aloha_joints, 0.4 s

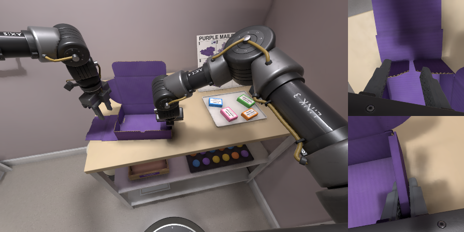R joints 99 -5 -122 91 -64 -21 7, 585 -19 869, 50 -6 -87, -2 -100 5, 11. L joints 110 28 -120 92 -69 17 42, 566 255 956, 0 -1 -100, 94 -34 0, 46. Torso joints 717. Base. Head -4 49. Camera 124 -4 1411, 66 -4 -75, -7 -100 0
[1.918, 0.487, -2.087, 1.603, -1.210, 0.301, 0.741, 0.42, 1.724, -0.089, -2.122, 1.580, -1.116, -0.361, 0.114, 0.10, 0.717, 0.000, 0.000, 0.000, -0.065, 0.849]

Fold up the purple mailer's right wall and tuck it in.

[1.912, 0.456, -2.071, 1.603, -1.215, 0.299, 0.775, 0.42, 1.733, -0.063, -2.127, 1.619, -1.133, -0.370, 0.123, 0.08, 0.716, 0.000, 0.000, 0.000, -0.065, 0.849]
